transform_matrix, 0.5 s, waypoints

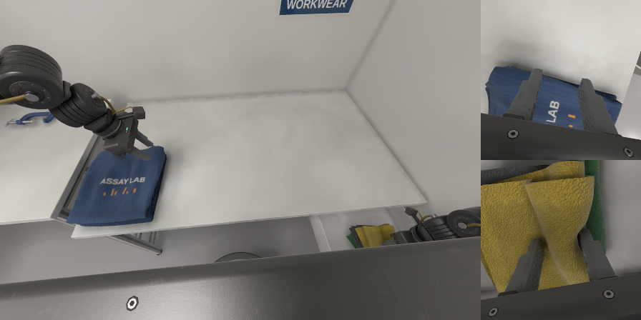R 195 -608 702, 0 6 -100, 1 -100 -6, 41. L 494 261 1012, 14 -26 -96, -99 -1 -14, 41. Base. Head -5 55. Camera 122 -6 1455, 57 -5 -82, -9 -100 0
right matrix: 1.000 0.009 -0.002 0.195 0.009 -0.998 0.063 -0.608 -0.002 -0.063 -0.998 0.702; gripper: 0.041
left matrix: -0.024 -0.990 0.140 0.494 -0.966 -0.013 -0.259 0.261 0.258 -0.141 -0.956 1.012; gripper: 0.041
base: 0.000 0.000 0.000
head: -0.086 0.961

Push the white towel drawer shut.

right matrix: 1.000 0.010 0.003 0.196 0.009 -0.999 0.033 -0.618 0.004 -0.033 -0.999 0.712; gripper: 0.052
head: -0.084 0.960
